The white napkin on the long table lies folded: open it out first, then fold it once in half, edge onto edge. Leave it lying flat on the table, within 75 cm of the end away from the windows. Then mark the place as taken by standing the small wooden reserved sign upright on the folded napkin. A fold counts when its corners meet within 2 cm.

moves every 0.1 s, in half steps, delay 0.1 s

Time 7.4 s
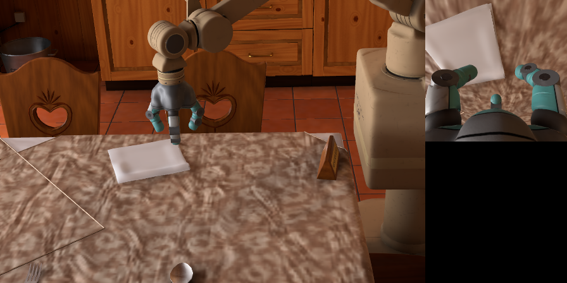C528 R469681616500600500588500453070t500455620i539523619m461523619e562599664

R460512511501492502500
R488504502
hold
R500500500
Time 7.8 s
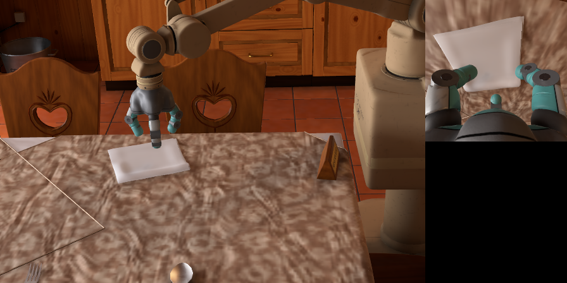C528 R460684618500600500591500459070t500455620i540523619m460523619e556611664

hold
hold
R502522499
R502546499
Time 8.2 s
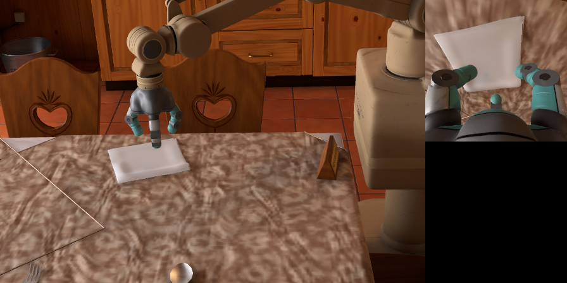C528 R460684618500600500591500459070t500455620i540523619m460523619e556611664

R500550500
R500540500
R501528502
R500520500
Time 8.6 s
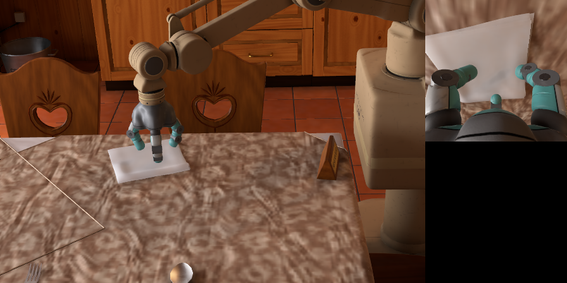C528 R460694618500600500591500459070t500455620i540523619m460523619e555615664

R500512500
R502510499
R503506501
R500502500
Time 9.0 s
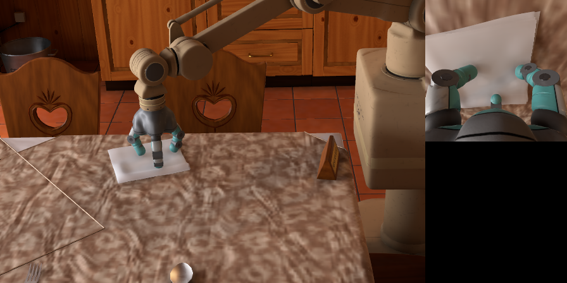C528 R460697618500600500591500459070t500455620i539523619m460523619e554617664

R500502500
Ri500500501
Rt500499500
hold
R508502499498508501500
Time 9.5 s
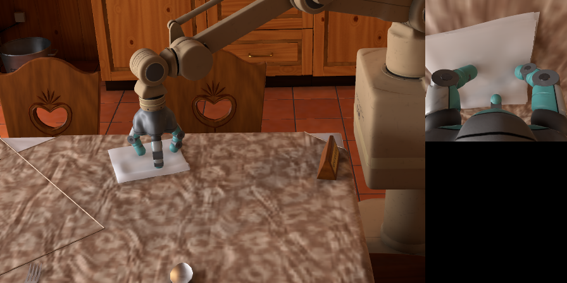C528 R460697618500600501591500459070t500455620i539522619m460523619e554617664

R518502498498518501500
R527502497500526500500i502501501
R530502496500530500500
R535502497500532500500
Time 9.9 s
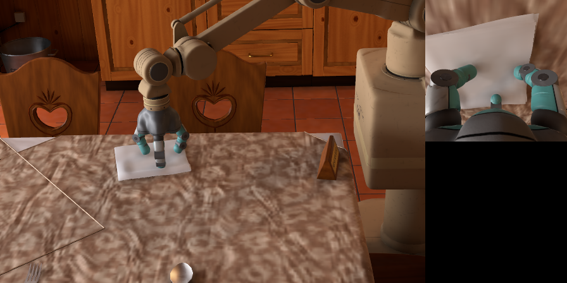C528 R463697618500600500586500449069t500454620i537522619m460523619e556613664

R537502496498534501500i503502501
R537502496498534501500i504502501
R533502497500532500500
R528502497500528500500t500501500i505503501
